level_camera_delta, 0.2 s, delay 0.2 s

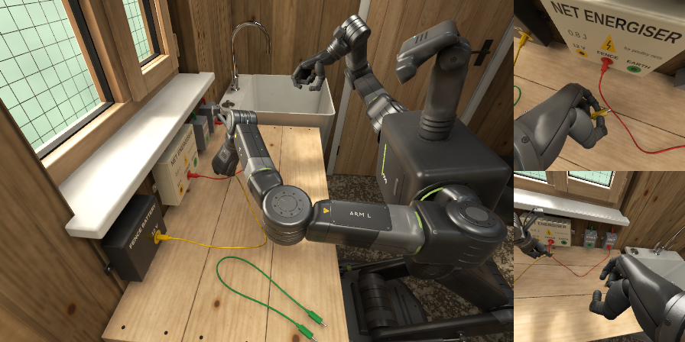R 159 339 863, -19 93 -32, -86 0 52, 13, tips 17 27 107, 17 66 108, 6 44 74, -10 40 66, -22 39 59. L -97 541 712, 16 80 58, 72 -50 49, 2, tips 18 -34 106, 18 -57 108, 7 -45 62, -10 -43 56, -22 -42 51. Base. Camera 641, 0 62 79, 100 1 0

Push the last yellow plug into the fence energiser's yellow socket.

R500500500500500500499t499500500i500500500m500500500r500500500l500500499 L474493461522459475498t502486493i503515492m500499499r500499498l500499499 B500500500
